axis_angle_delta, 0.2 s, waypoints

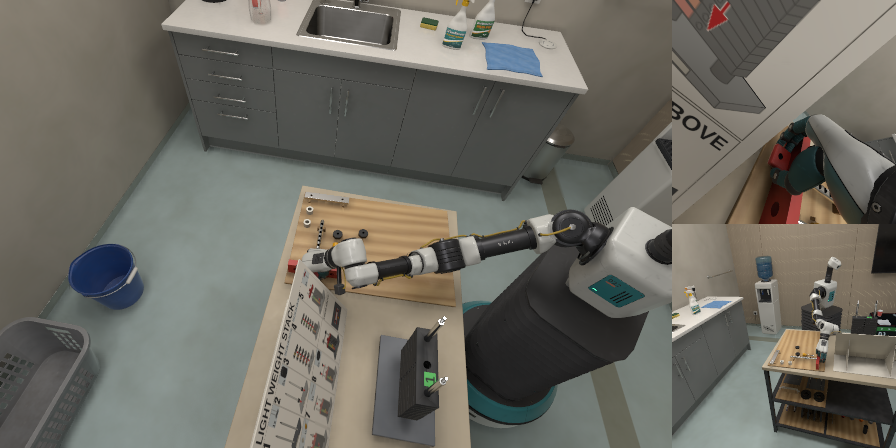R 561 -677 39, -12 -9 -99, 59 -81 0, 30, tips 15 25 124, 24 69 125, 6 70 125, -10 42 56, -22 42 51. Base. Camera 956 -309 1048, -48 -36 -80, -68 73 7

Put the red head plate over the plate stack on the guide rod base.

position: 0.0 0.0 1.1; rotation: 0.03 -0.98 0.19 0.5; gripper: 1.6; thumb: 0.3 3.0 -1.1; index: -0.2 -1.7 -0.5; middle: 0.0 -1.4 -0.5; ring: 0.0 0.0 0.0; little: 0.1 0.0 0.1
base: 0.0 0.0 0.0
